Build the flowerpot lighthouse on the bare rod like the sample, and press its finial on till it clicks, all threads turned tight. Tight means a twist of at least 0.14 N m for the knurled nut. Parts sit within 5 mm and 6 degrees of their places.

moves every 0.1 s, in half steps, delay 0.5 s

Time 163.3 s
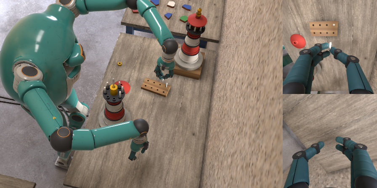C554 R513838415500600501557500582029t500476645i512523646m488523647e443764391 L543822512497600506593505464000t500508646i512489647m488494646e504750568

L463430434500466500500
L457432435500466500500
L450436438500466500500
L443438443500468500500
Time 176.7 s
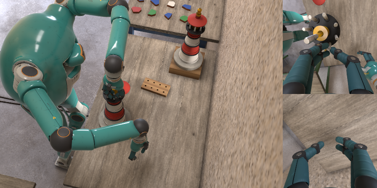C554 R513838415500600501557499582029t500476645i512523646m488523647e443764391 L484795462498600508588506452000t500508646i512490647m488493646e486732533

L500488500t500504500i500496500m500496500
L500474500t500505500i500495500m500495500
L500460500t500505499i500497499m500495500
L497452504i500499499
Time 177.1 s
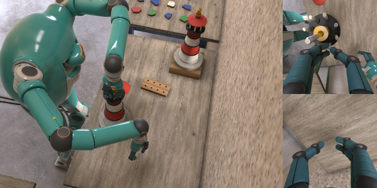C554 R513838415500600501557499582029t500476645i512523646m488523647e443764391 L484795462498600508588506452000t500509646i512489647m488493646e486732532

L486446510500502500500
L477446516500504500500
L481466513
hold
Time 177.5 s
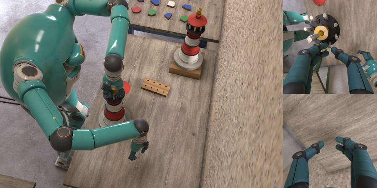C554 R513838415500600501557499582029t500476645i512523646m488523647e443764391 L484792462498600508588506452009t500513646i512485647m488489646e485730533

hold
hold
hold
hold
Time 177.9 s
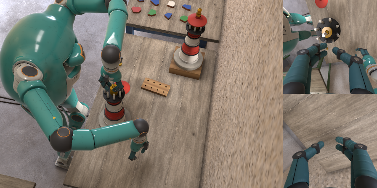C554 R513838415500600501557499582029t500476645i512523646m488523647e443764391 L480780464498600508587506451013t500515645i512485646m488486646e483724535

L500474502500502500500t500508500i500492500m500492500
L501448506500504500500t500511500i500490500m500489500
L503432527498504500500
L507438552498506500500
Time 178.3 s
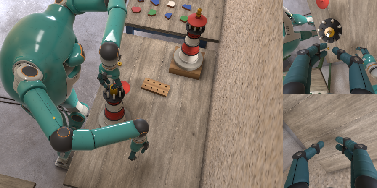C554 R513838415500600501557500582029t500476645i512523646m488523647e443764391 L480780464498600508587506451013t500515645i512485646m488486646e483725535

L513478575498506498500
L515528586498506500500
L515560586498506500500e541514589
L512572579498506500500e534518583
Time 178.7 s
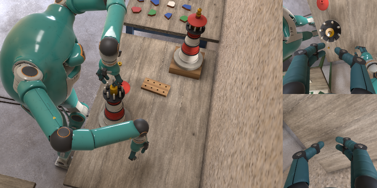C554 R513838415500600501557499582029t500476645i512523646m488523647e443764391 L480771467498600508586506449030t500524645i512477646m488478646e482721538

L509580575500506500500
L509584571500506500500
L510584567498504500500
L511588563498504500500
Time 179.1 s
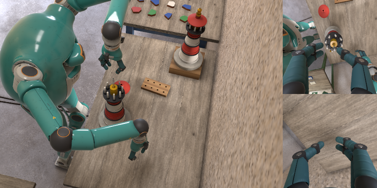C554 R513838415500600501557500582029t500476645i512523646m488523647e443764391 L483774484499600506583504445034t500526645i512475646m488475646e489720556

L509590561498506500500
L508590558498506500500
L508592556498506500500
L509594552500506500500e510544545
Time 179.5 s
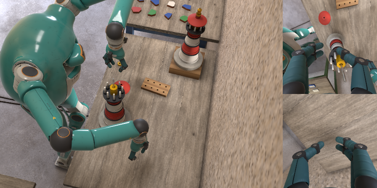C554 R513838415500600501557499582029t500476645i512523646m488523647e443764391 L485792500500600505581503441034t500526645i512475646m488475646e495727572

L507596550500506500500e509546538
L508596546498506500500e508550536
L506602544498506502500e508558532
L505600538498506500500e508558526
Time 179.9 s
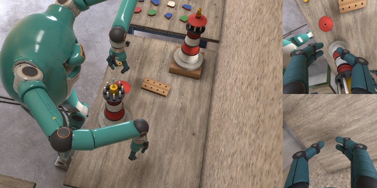C554 R513838415500600501557499582029t500476645i512523646m488523647e443764391 L487811513501600503578501438034t500526645i512475646m488475646e499737584

L503600529498506500500e507560516
L504594521498506500500e507558507
L504578513498504498500e504548503
L501560506498502498500e504538499
